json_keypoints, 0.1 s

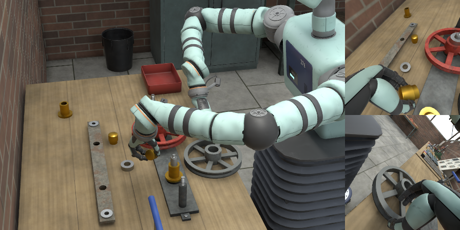R 375 -54 50, -1 1 -100, 0 100 1, 38, tips 12 13 104, 18 65 105, 3 64 105. L 576 92 100, -51 -11 -85, -78 47 40, 25, tips 13 -20 104, 19 -58 105, 3 -57 105. Base. Camera 761 1247 970, -18 -83 -53, -98 21 0
{"right": {"points": [376.4, -54.4, 169.7, 374.9, -83.0, 49.5, 374.7, -24.5, 49.8], "thumb": [12.4, 13.4, 104.0], "index": [17.7, 64.6, 105.0], "middle": [3.2, 64.3, 105.0]}, "left": {"points": [636.9, 104.9, 202.1, 558.5, 102.2, 108.6, 593.5, 81.2, 90.5], "thumb": [12.6, -19.9, 104.5], "index": [18.6, -57.7, 105.4], "middle": [3.1, -56.7, 104.8]}, "base": [0.0, 0.0, 0.000]}

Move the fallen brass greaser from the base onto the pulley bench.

{"right": {"points": [376.3, -54.3, 169.8, 374.9, -83.0, 49.6, 374.7, -24.4, 49.9], "thumb": [12.2, 13.6, 104.0], "index": [17.7, 64.7, 104.9], "middle": [3.7, 65.0, 105.3]}, "left": {"points": [641.4, 102.9, 208.7, 575.4, 110.3, 107.6, 600.1, 98.7, 95.1], "thumb": [15.8, -41.8, 97.5], "index": [17.4, -41.8, 100.4], "middle": [3.4, -50.2, 102.4]}, "base": [0.1, 0.1, 0.000]}
